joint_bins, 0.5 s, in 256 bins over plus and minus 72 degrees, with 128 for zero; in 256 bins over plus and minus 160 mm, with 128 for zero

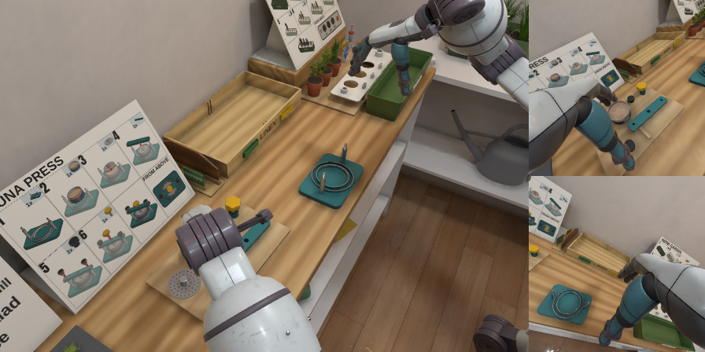R joints 134 30 -55 107 70 -115 65, 692 -46 1206, 0 0 -100, 100 0 0, 119, tips 21 -13 152, 30 130 154, 6 130 155. L joints 111 78 -53 97 97 -74 9, 726 494 1035, -4 -22 -98, -97 22 -1, 119, tips 21 14 152, 34 -129 154, 9 -130 154. Torso joints 281. Camera 316 822 1756, 47 -54 -70, -76 -65 0

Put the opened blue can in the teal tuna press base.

129 128 128 128 128 128 128 255 128 128 128 128 128 128 128 128 128 151 122 98 123 128 135 122 255 128 128 128 128 128 128 128 128 128 126
